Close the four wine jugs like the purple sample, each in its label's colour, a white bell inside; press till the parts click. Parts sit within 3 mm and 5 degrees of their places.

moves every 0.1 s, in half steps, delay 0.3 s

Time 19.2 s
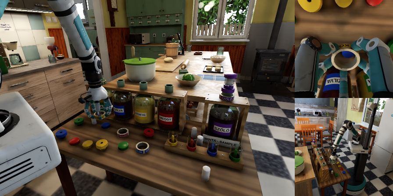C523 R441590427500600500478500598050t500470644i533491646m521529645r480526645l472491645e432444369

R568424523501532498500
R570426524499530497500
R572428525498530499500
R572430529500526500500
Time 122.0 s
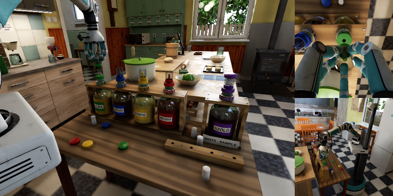C523 R431534478500600500479500598030t500479645i523494646m515520646r487520645l480494646e426453377

R500520496t501535473
R502520496t501535473
R502520496t501535473
R502522496t501535473
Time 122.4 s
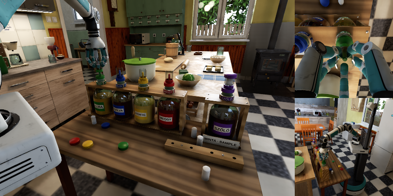C523 R431541478500600500479500598030t500479645i523493646m515520646r487520645l480494646e426454378

R501524498t501535473l543512461
R501528498t501535473
R500536496t502535473i456512461
R502544496t500534474i456513460m471462458r527461459l544513457
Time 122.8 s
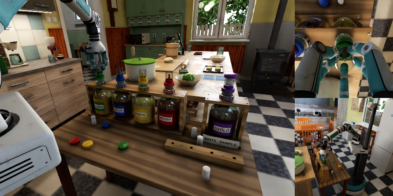C523 R431546478500600500479500598030t500479645i523493646m515520646r487520645l480494646e426455379

R501544498
R501542498
R502528496
R502514496
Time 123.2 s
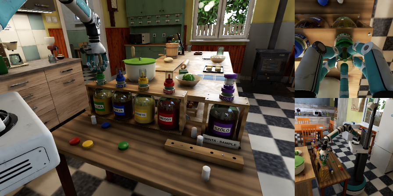C523 R431547478500600501479498598030t500479645i523494645m515520645r487520645l480495645e426456380

R502504496
R502496496
R502496496
hold
